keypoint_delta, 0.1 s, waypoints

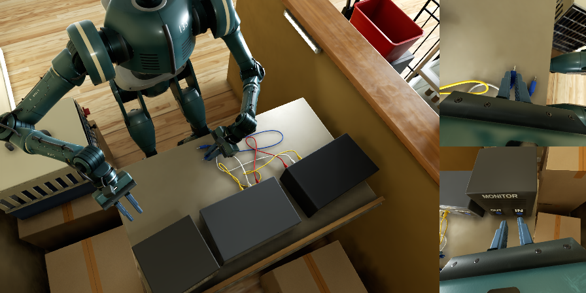R -196 917 261, 51 71 -49, -69 0 -72, 22. L 27 1062 531, -58 78 -23, -47 -9 88, 11. Base. Camera 1834, 6 88 47, 100 -6 0

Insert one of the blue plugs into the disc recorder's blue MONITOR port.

R501500500499501500499501500 L498465475521510478519512504 B500500500
